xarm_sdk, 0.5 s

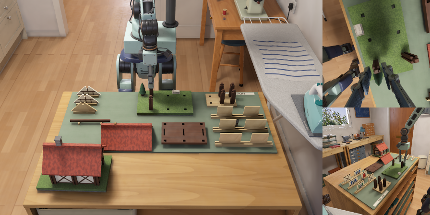R 350 46 112, 1 1 -100, 100 1 1, 32. Base. Camera 1632 123 1069, -75 -2 -66, -2 100 0
arm.set_servo_cartesian([350.4, 46.3, 112.3, 179.3, -0.4, 90.6])
arm.set_gripper_position(194)
base.move(0.0, 0.0, 0.0)

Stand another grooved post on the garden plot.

arm.set_servo_cartesian([351.4, 46.1, 151.5, 179.3, -0.4, 90.7])
